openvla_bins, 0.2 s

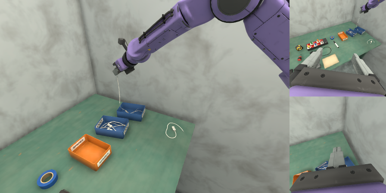R -143 -124 709, -59 26 77, 62 -46 63, 1. L 38 149 21, -53 10 84, 84 -10 54, 94. Camera 540, 0 -86 -51

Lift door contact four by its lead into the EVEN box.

162 141 124 127 138 133 6 128 128 128 128 128 128 255
